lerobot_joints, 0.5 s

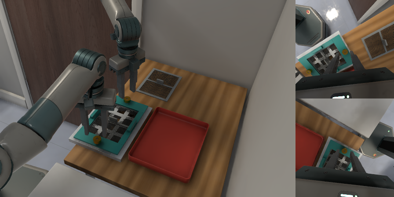R joints 47 -2 -73 90 -135 103 157, 476 134 838, 0 0 -100, -98 -21 0, 45. L joints 51 59 -75 109 65 -79 -158, 505 356 836, 0 0 -100, 48 88 0, 45. Torso joints 810. Base. Camera 761 -407 1515, -17 73 -66, 96 27 6
{"right_j1.pos": 47.1, "right_j2.pos": -2.3, "right_j3.pos": -73.2, "right_j4.pos": 89.6, "right_j5.pos": -134.8, "right_j6.pos": 103.4, "right_j7.pos": 157.5, "right_grip.pos": 35, "left_j1.pos": 51.1, "left_j2.pos": 58.5, "left_j3.pos": -75.2, "left_j4.pos": 109.5, "left_j5.pos": 64.6, "left_j6.pos": -79.1, "left_j7.pos": -158.0, "left_grip.pos": 35, "t1.pos": 810.3, "forward.pos": 0.0, "left.pos": 0.0, "turn_left.pos": 0.0}

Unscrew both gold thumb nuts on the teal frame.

{"right_j1.pos": 45.6, "right_j2.pos": -2.5, "right_j3.pos": -74.2, "right_j4.pos": 86.5, "right_j5.pos": -136.6, "right_j6.pos": 100.4, "right_j7.pos": 157.0, "right_grip.pos": 31, "left_j1.pos": 49.3, "left_j2.pos": 57.6, "left_j3.pos": -76.0, "left_j4.pos": 106.8, "left_j5.pos": 63.1, "left_j6.pos": -76.5, "left_j7.pos": -159.5, "left_grip.pos": 31, "t1.pos": 810.2, "forward.pos": 0.0, "left.pos": -0.1, "turn_left.pos": 0.0}
